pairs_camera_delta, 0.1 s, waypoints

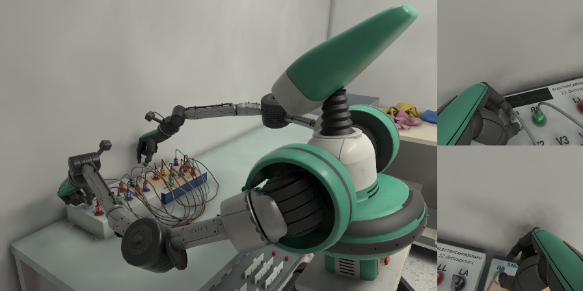R -274 57 1300, -28 96 6, -70 -25 67, 11, tips 15 28 124, 15 65 125, 7 43 74, -10 40 66, -21 39 59. L -402 169 1094, 15 76 64, 91 15 -39, 0, tips 16 -36 124, 17 -57 125, 6 -45 62, -10 -43 56, -22 -42 51. Base. Camera 1419, 2 -94 -34

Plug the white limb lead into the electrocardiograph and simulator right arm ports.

R: position x=-2 y=+1 z=+3 rotation rx=-0.4 ry=-0.1 rz=+0.1 thumb thumb_x=+0 thumb_y=+0 thumb_z=+0 index index_x=+0 index_y=+0 index_z=+0 middle middle_x=+0 middle_y=+0 middle_z=+0 ring ring_x=+0 ring_y=+0 ring_z=+0 little little_x=+1 little_y=-1 little_z=+0 | L: position x=+0 y=+10 z=+2 rotation rx=-0.2 ry=+0.3 rz=-0.8 thumb thumb_x=+3 thumb_y=-35 thumb_z=-18 index index_x=+6 index_y=+35 index_z=-20 middle middle_x=+0 middle_y=+0 middle_z=+0 ring ring_x=+0 ring_y=+0 ring_z=+0 little little_x=+0 little_y=+1 little_z=+0 | base forward=+0 left=+0 turn_left=+0.0
